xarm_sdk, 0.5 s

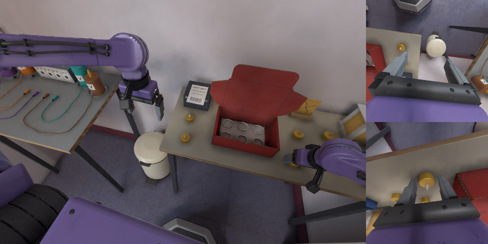R 489 -300 26, 36 1 -93, -4 100 0, 56. L 420 245 193, 0 0 -100, 0 100 0, 94. Base. Camera 120 22 620, 56 18 -81, 30 -95 0
right.set_servo_cartesian([488.6, -299.6, 26.1, -179.9, 21.0, -177.5])
right.set_gripper_position(506)
left.set_servo_cartesian([419.5, 244.6, 193.1, 180.0, 0.0, 180.0])
left.set_gripper_position(850)
base.move(0.0, 0.0, 0.0)

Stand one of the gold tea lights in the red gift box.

right.set_servo_cartesian([490.2, -299.9, 23.3, -179.9, 21.2, -177.5])
right.set_gripper_position(271)
left.set_servo_cartesian([419.5, 244.7, 193.1, 180.0, -0.1, 180.0])
